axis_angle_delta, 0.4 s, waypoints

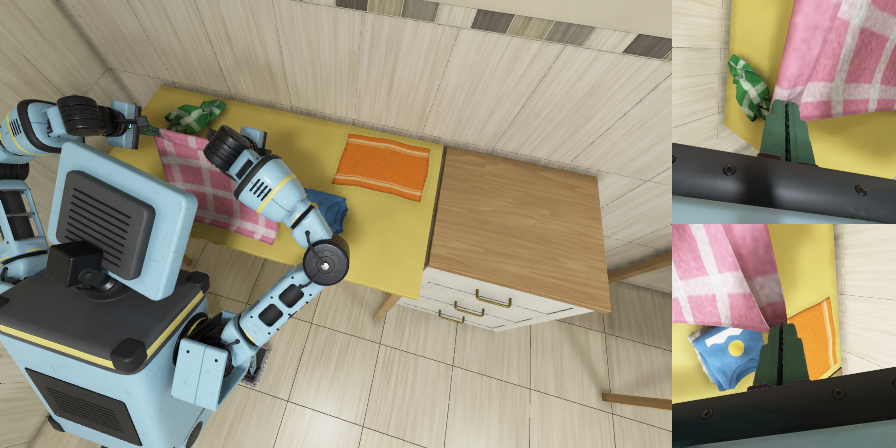R 570 -195 1130, 59 0 -81, 81 0 59, 2. L 567 152 1128, 58 0 -82, -82 0 -58, 1. Base. Camera 120 -520 1787, 41 12 -90, 27 -96 -1

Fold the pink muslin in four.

right position: -0.1 0.1 0.1; rotation: -0.27 -0.96 -0.03 0.2; gripper: 0.0
left position: -0.1 0.1 0.0; rotation: 0.03 -0.98 0.19 0.1; gripper: 0.0
base: 6.5 0.0 0.1
